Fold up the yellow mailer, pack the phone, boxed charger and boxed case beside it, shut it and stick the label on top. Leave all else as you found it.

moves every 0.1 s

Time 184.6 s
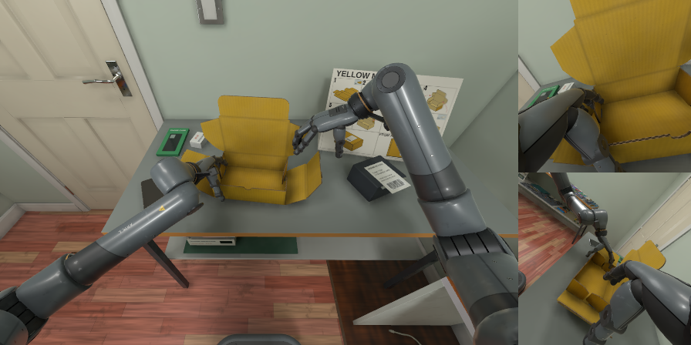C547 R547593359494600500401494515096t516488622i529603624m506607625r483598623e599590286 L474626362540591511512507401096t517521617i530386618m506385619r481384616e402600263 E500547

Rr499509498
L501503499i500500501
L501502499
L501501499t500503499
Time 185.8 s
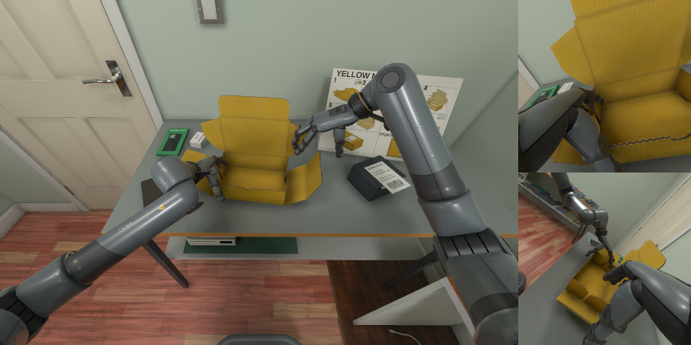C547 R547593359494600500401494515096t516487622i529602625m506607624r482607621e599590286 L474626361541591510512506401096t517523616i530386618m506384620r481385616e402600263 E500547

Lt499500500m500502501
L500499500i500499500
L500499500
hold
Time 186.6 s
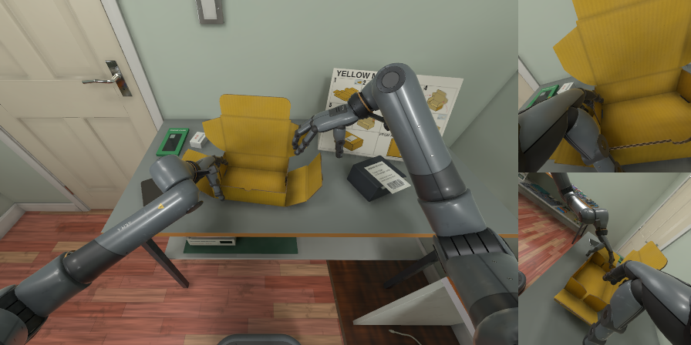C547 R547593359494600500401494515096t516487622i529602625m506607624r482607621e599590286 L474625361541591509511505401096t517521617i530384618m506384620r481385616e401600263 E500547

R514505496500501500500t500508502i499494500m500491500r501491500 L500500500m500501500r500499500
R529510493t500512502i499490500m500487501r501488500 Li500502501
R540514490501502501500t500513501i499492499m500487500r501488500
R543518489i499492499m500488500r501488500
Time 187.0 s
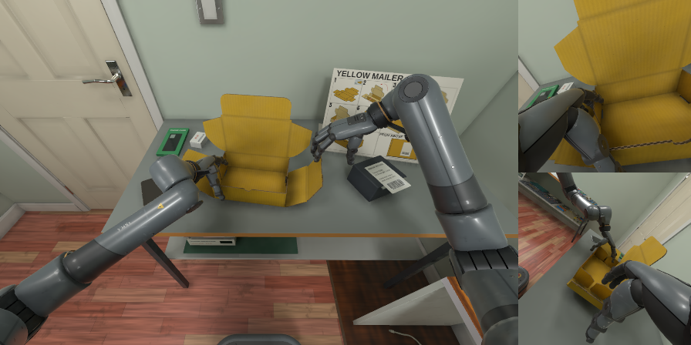C547 R561598355493600501402493517077t516499624i528591625m506593625r483594621e604592279 L474625361541591509511505401096t517521617i530385618m506384620r481384616e401600263 E500547

R531525492501501500500i499490500m500489500r501488500
R514531496500501500500i499489500m500488500r501488500 Lt500501500i500502500
R498529500500501501500t500502498i500496500m500495500r500495500
R486524502500500503500t500508500i500496500m500495500r500495500 Lt500501500
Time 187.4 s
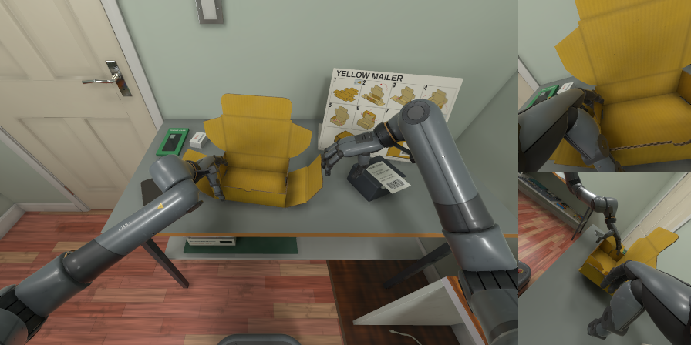C547 R565610354491600502402491518061t517504624i527581625m506582625r484582621e606597271 L474625361541591509511505401096t517522617i530386618m506384619r481384616e401600263 E500547

R478513503501500506500t500511500i500497500m500497500e487513499 Lm500501500
R473505503502500508500t500502500i500497500m500498500 Lt499500500
R472501503502500509500t501511499i499491499m500495499 Li500499500
R472501503501500509500t502522496i499486497m500492498 Lr500501500
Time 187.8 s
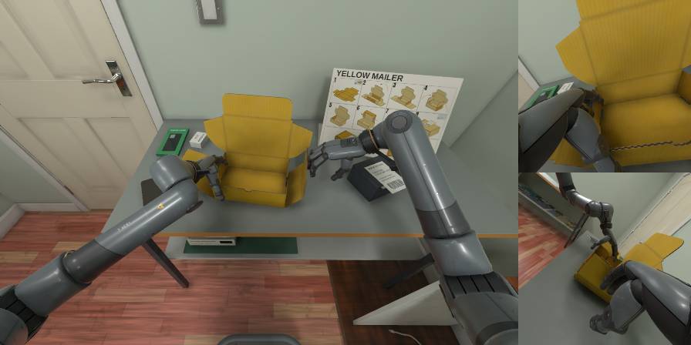C547 R553613355479598504404478517045t517514624i526575625m506577624r485579621e600602271 L474625361541591509511505401096t517523617i530385618m506384619r481384616e401600263 E500547

R472499503502500510500t502528495i499485497m500491498
R472497504502500510500t499496501i501507501m500503501
R472496503502500509500t499486502i501512502m500508502
R472496503501500508500m500509502 Lr500499500
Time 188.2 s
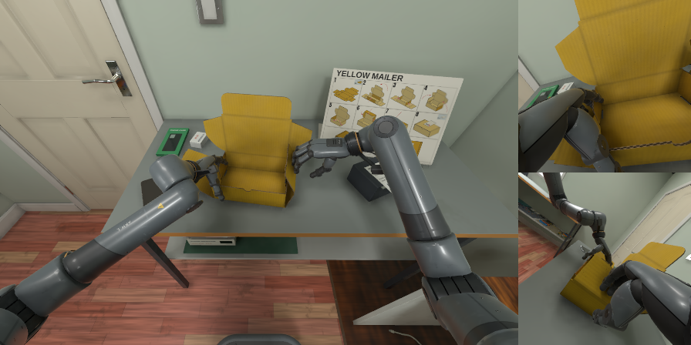C547 R540612357465594506408465517041t517519623i526576625m506577625r485579621e595605272 L474625361541591509511505401096t516523617i530384618m506384619r481385616e401600263 E500547

R473498503501500506500m500506501
R476499503501500505500 Lt501499500
R485500502 Lm500501501
Li500501501
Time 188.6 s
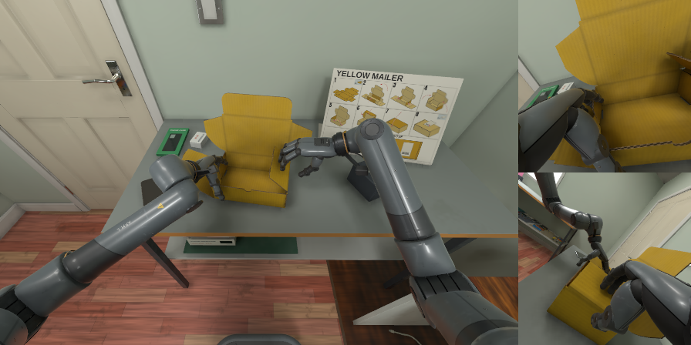C547 R532611358460591507410459516047t517516623i526578625m506580625r485579621e590607273 L474625361541591509511505401096t517521617i530384618m506383619r481384616e401600263 E500547

Rm500501500 Lm500502501
Li500502501
hold
R500500500m500499500
R500499499 Lt500501500
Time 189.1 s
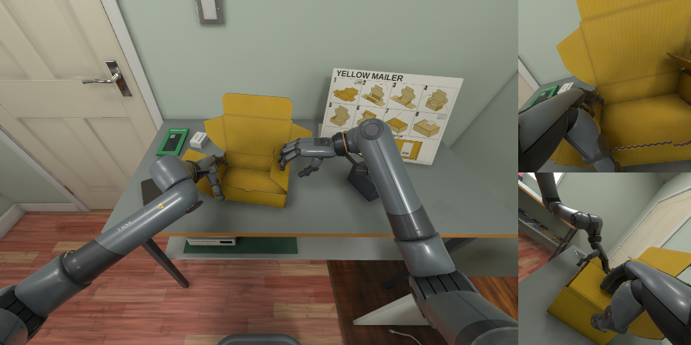C547 R532611358460591507410459516048t517515623i526578625m506580625r485579621e590607273 L474625361541591510511505401096t517521617i530386619m506383619r481384616e401600263 E500547

hold
R499500499m500499500 Li500500499
hold
Li500499499
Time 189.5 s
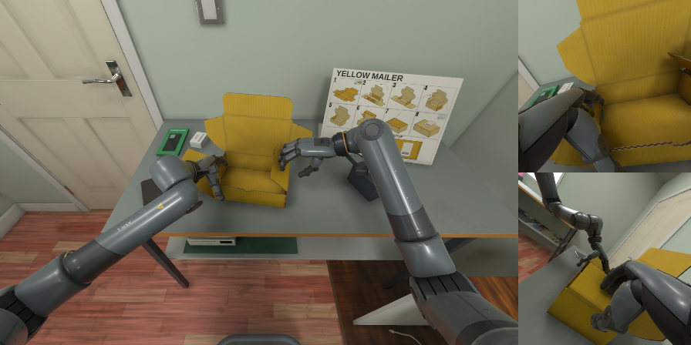C547 R532611358460591507410459516047t517515623i526578625m506579625r485579621e590607273 L474625361541591510511505401096t517522617i530387618m506383619r481384616e401600263 E500547

R500500500 Lm500503501
R496501499
R489504497500502500500 Li500498500
R483508496502504499500
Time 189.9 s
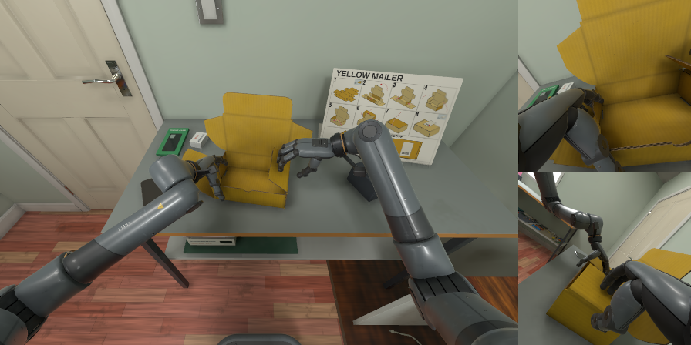C547 R530612357460591508410459518047t517515623i526578624m506579625r485579621e589608272 L474625361541591510511505401096t517522617i530385618m506383619r481384616e401600263 E500547

R483511499505503497500i500502501
R487514502507502495500 Lm500504502
R491516504508501494500
R494516504510501494500 Li500501500
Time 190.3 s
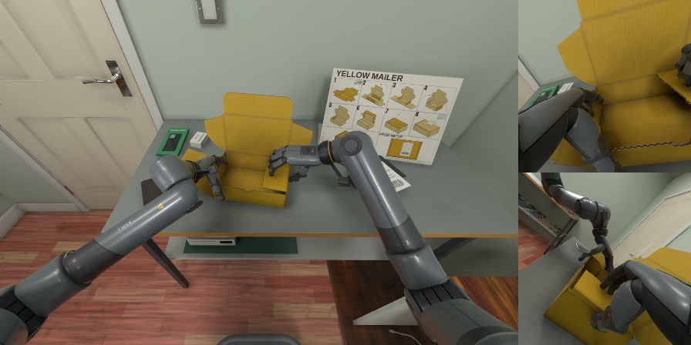C547 R524617358467593518408464517049t517514623i527580625m506579625r485579621e588610269 L474625361541591510511505401096t517522617i530384618m506383619r481384616e401600263 E500547

R496516504511501493500 Lm500504501
R497513503509501494500
R498507502505500497500i500499499
Rt500504501 Lm500505501
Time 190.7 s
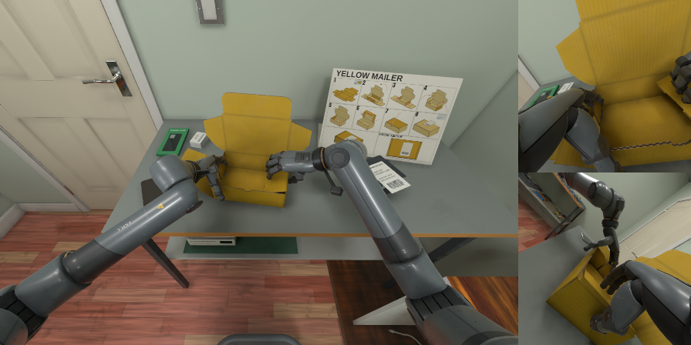C547 R524622359474592529406469513050t517512623i527580625m506579625r485579621e588612267 L474625361541591510511505401096t517522617i530385618m506383619r481384616e401600263 E500547

Ri500498499
Rt500505500m500499500r500496500 Lt500499500
R500503502503500499500t500509499i500496500m500498499r501494500
R499506505509500496500
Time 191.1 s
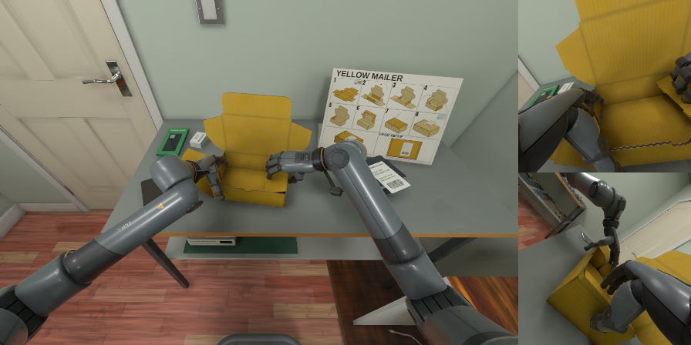C547 R524622359475592531406470513049t517513624i527579624m506578625r485576621e588612266 L474625361541591510512505401096t517521617i530386618m506383619r481384616e401600263 E500547

R499508506513500494500t500507499 Li500499500m500505502
R499507506514501493500m500499500
R499507506515502493500t501505500e497506488 Lt500501500m500506502
R500507505515503493500t501506500i500497500e496507486
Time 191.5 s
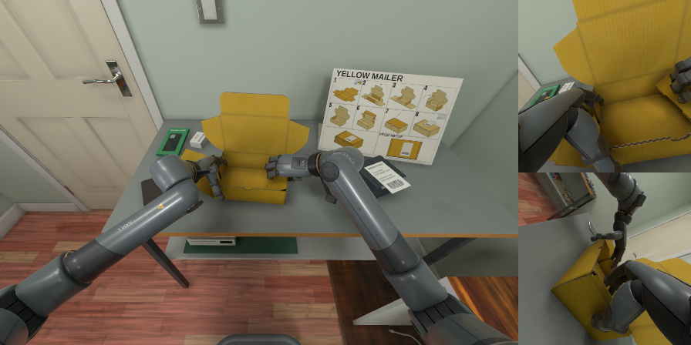C547 R524625362485585550403477508045t517515623i526577625m506576624r485573621e588614262 L474625361540591510512505401096t517521617i530384618m506383619r481384616e401600263 E500547

R501507505515504492500t501509499i500495499m500497500r500498500e496507485
R501507504515504492500t501510499i500494500 Li500500499
R501507503512504493500t501511499i500494500m500496500r500497500 Lm500507502
R501506502506504494500t501512499i500495500m500497500
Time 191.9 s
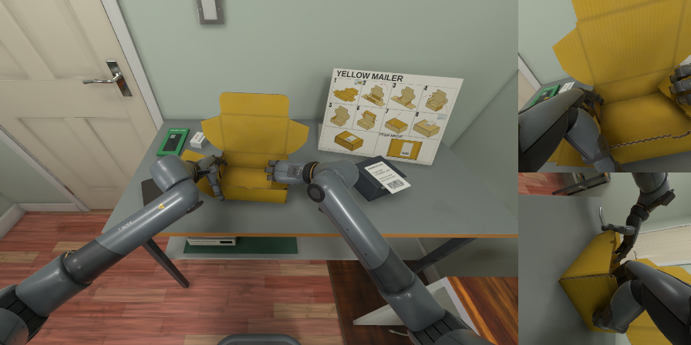C547 R525627364497574567401487510037t517520623i526573624m506573624r485571621e587616256 L474625361540591510512505401096t517522617i530386618m506383619r481384616e401600263 E500547

R501506501501504495500t501512498i500494499m500496499r500497500
R501505501499504496500t502513498i500493499m500496500r500497500
R501505501499503497500t503513498i499493499m500496500r500497500 Lm500508503
R502505500499502498500t503513498i500493499m500496500r500497500 Li500498500
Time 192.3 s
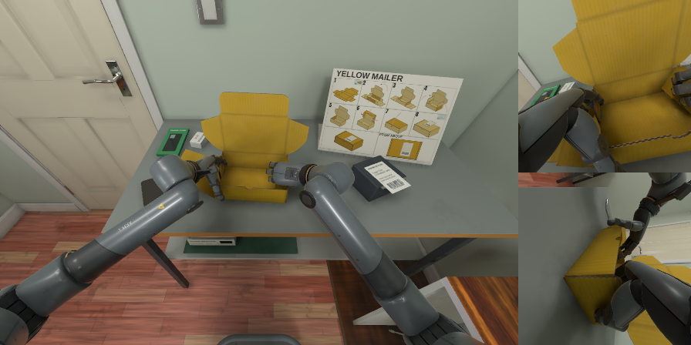C547 R526628364506574567401493516027t516525622i525568624m506569624r486568621e585617256 L474625361540591510512505401096t517522617i530386618m506383619r481384616e402600263 E500547

R503504500t503515497i500493499m500496499r500497500
R503503500500499501500t503515496i499491498m500496499r500497500
R504503500500497503500t504515496i499489497m500496499r500497500 Lm500508503
R505503500500496505500t504516496i499488497m500496499r500497500 Lm500508503
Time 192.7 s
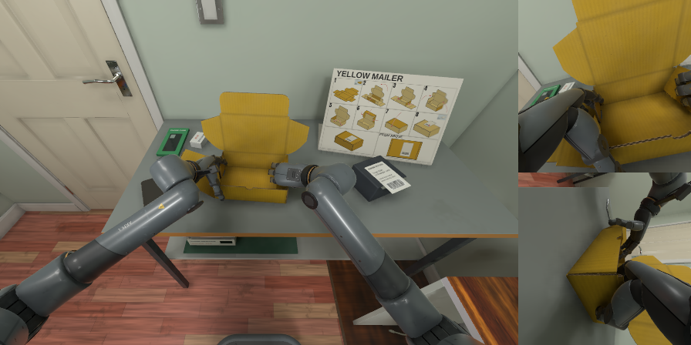C547 R527628364504573568401492514021t515530622i525568624m506565623r486564621e586617255 L474625361540591510512505401096t517522617i530384618m506383619r481384616e402600263 E500547

R505502500500496505500i499487497m500496499
R505501500500497504500t504516496i499486497m500495499 Li500499499m500508502
R503500500500497503500t505516495i499485495m500493498r500499500 Lm500508502
R502500500500497502500t505518495i499484495m500492498r500498500
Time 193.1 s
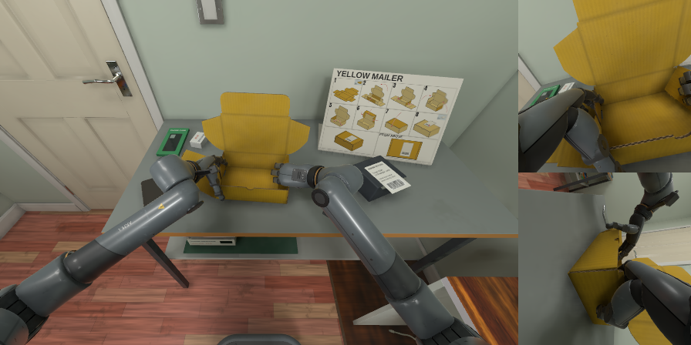C547 R528628364496573568401486509018t515532622i525567625m506564624r486562621e590616254 L474625361540591510512506401096t517522617i530386619m506384620r481384616e402600263 E500547

R502501501500498502500t505519494i499484495
Rt505520493i499484495
Rt505521493i499483495m500492497r500496499
Rt505522492r500495498 Li500497499r500501500
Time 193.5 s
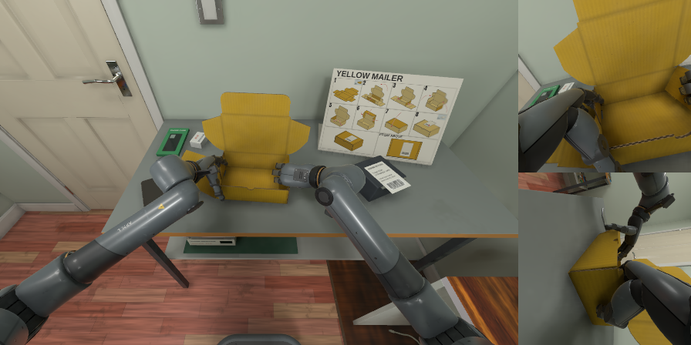C547 R529628364494573568401485508016t516532622i525565624m506563624r486561621e591615254 L474625361540591510512506401096t517522617i530386619m506384620r481384616e402600263 E500547

Li500497498
Rt506524491i499483494m500491496 Li500497498
R501500500 Li500497498
R501499500t506525490i499482493 Lm500508502r500499500
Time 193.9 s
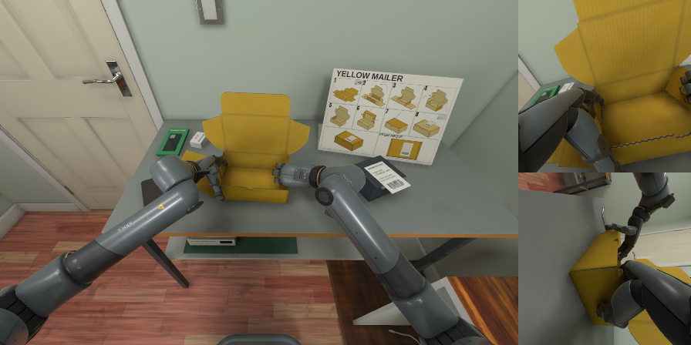C547 R529628364494573568401485507015t516532622i525565625m506563624r486560621e591615254 L474625361540591510512506401096t517522617i530386618m506384619r481385616e402600263 E500547

R501499501 Li500495498
hold
R500499500
hold
